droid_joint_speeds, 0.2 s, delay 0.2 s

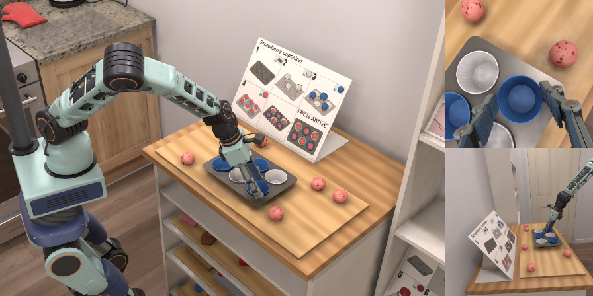R joints 65 43 52 118 -85 32 -106, 527 -224 67, 38 -19 -91, -46 -89 0, 66. Torso joints 390. Camera -115 -1353 1180, 34 72 -60, 90 -43 -1

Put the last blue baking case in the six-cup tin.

[0.00, 0.00, -0.01, 0.00, -0.01, -0.01, 0.01, 0.45, 0.000]
